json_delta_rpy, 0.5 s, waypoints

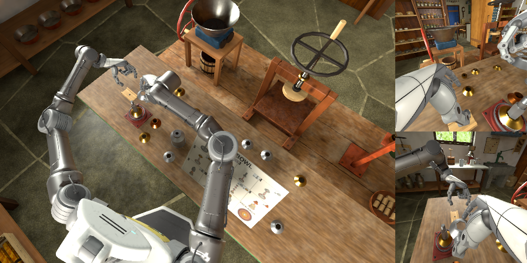R 627 309 199, -37 34 -86, 70 71 -3, 31, tips 14 18 125, 17 83 124, 7 48 68, -11 47 60. L 700 455 131, -21 -45 -86, -91 43 0, 42, tips 12 -10 131, 16 -91 132, 7 -47 80, -11 -44 71. Base. Camera 173 -191 1155, 37 18 -91, 43 -90 0

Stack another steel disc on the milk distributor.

{"right": {"position": {"x": -11.7, "y": 34.9, "z": -21.5}, "rotation": {"roll": 0.3, "pitch": -0.4, "yaw": -0.4}, "grip": 0.16, "thumb": {"thumb_x": 1.8, "thumb_y": 27.4, "thumb_z": -8.4}, "index": {"index_x": 3.5, "index_y": -26.6, "index_z": -9.6}, "middle": {"middle_x": 0.0, "middle_y": -0.2, "middle_z": -0.2}, "ring": {"ring_x": 0.0, "ring_y": 0.1, "ring_z": 0.0}}, "left": {"position": {"x": -0.1, "y": -0.1, "z": 0.1}, "thumb": {"thumb_x": -0.3, "thumb_y": 0.0, "thumb_z": 0.0}, "index": {"index_x": 0.1, "index_y": 0.8, "index_z": -0.4}, "middle": {"middle_x": 0.0, "middle_y": 0.0, "middle_z": -0.2}, "ring": {"ring_x": 0.0, "ring_y": 0.0, "ring_z": -0.5}}}
